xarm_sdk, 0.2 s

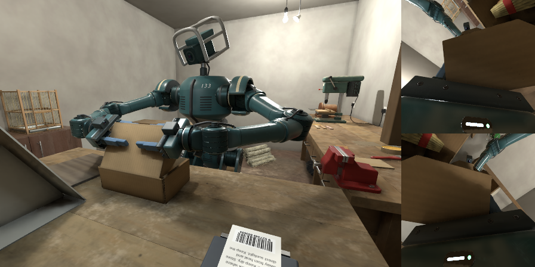R 531 13 172, -13 99 -4, -83 -9 55, 59. L 524 76 172, 8 -100 -5, 84 10 -54, 59. Base. Camera 907 464 298, -85 -47 -23, -48 88 -1
right.set_servo_cartesian([531.4, 12.5, 171.9, 94.2, 56.7, -168.8])
right.set_gripper_position(452)
left.set_servo_cartesian([523.8, 75.6, 171.8, -94.8, 57.4, -179.2])
left.set_gripper_position(455)
base.move(0.0, 0.0, 0.0)

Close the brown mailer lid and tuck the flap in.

right.set_servo_cartesian([515.2, 18.5, 158.2, 98.2, 65.3, -164.9])
right.set_gripper_position(447)
left.set_servo_cartesian([508.9, 68.1, 157.8, -97.5, 66.2, -181.6])
left.set_gripper_position(450)
